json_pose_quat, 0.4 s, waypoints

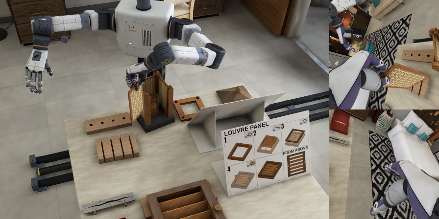R 668 -272 1132, 0 0 -100, 100 0 0, 96, tips 15 -12 123, 21 106 124, 4 106 125, -13 107 122, -28 104 102. L 595 102 1114, 25 -12 -96, 24 97 -6, 0, tips 15 -38 124, 25 -52 125, 6 -54 125, -10 -42 56, -22 -42 51. Base. Camera 1735 462 2125, -71 -14 -69, -21 98 2
{"right": {"position": [0.668, -0.272, 1.132], "rotation": [0.000, -0.707, -0.707, 0.000], "gripper": 0.096, "thumb": [0.015, -0.012, 0.123], "index": [0.021, 0.106, 0.124], "middle": [0.004, 0.106, 0.125], "ring": [-0.013, 0.107, 0.122], "little": [-0.028, 0.104, 0.102]}, "left": {"position": [0.595, 0.102, 1.114], "rotation": [0.132, 0.115, 0.984, -0.046], "gripper": 0.000, "thumb": [0.015, -0.038, 0.124], "index": [0.025, -0.052, 0.125], "middle": [0.006, -0.054, 0.125], "ring": [-0.010, -0.042, 0.056], "little": [-0.022, -0.042, 0.051]}, "base": [0.000, 0.000, 0.000]}

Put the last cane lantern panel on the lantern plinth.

{"right": {"position": [0.668, -0.273, 1.132]}, "left": {"position": [0.491, 0.167, 1.189], "rotation": [0.112, 0.351, 0.926, -0.079], "gripper": 0.001, "thumb": [0.017, -0.054, 0.118], "index": [0.022, -0.043, 0.122], "middle": [0.005, -0.046, 0.122]}}
